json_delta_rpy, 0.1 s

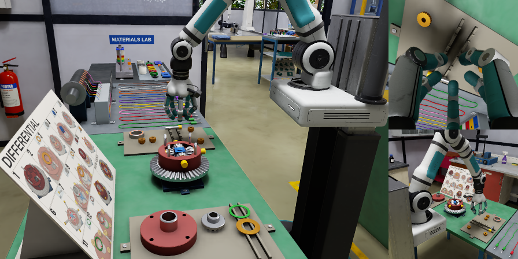R 523 -51 116, 1 -10 -100, 95 -31 4, 37, tips 0 -27 147, 26 -8 147, 15 21 147, -16 22 147, -26 -8 147. Base. Camera 565 1079 513, -8 -92 -37, -100 8 2

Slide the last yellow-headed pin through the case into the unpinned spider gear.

{"arm": {"position": {"x": 0.5, "y": -22.2, "z": -6.9}, "rotation": {"roll": 0.7, "pitch": 0.3, "yaw": 3.8}}}
